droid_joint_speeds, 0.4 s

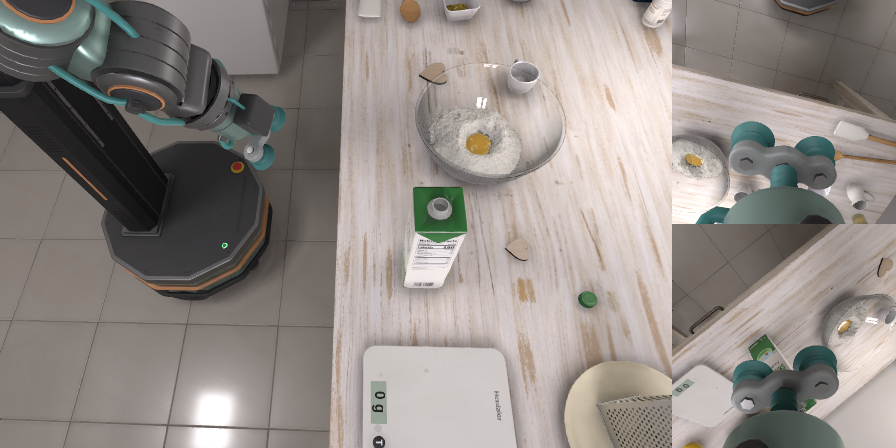R joints 149 2 -47 108 -55 -28 12, 516 -404 1134, 35 26 -90, 25 90 36, 40. L joints 150 -7 40 88 30 -61 12, 514 0 1179, 0 0 -100, 0 100 0, 40. Torso joints 698. Camera 635 -738 1562, -7 45 -89, 100 4 -6

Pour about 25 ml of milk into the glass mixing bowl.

[-0.23, 0.39, 0.18, 0.04, -0.02, 0.74, 0.08, 0.00, 0.00, 0.00, 0.00, 0.00, 0.00, 0.00, 0.00, 0.00, 0.000]
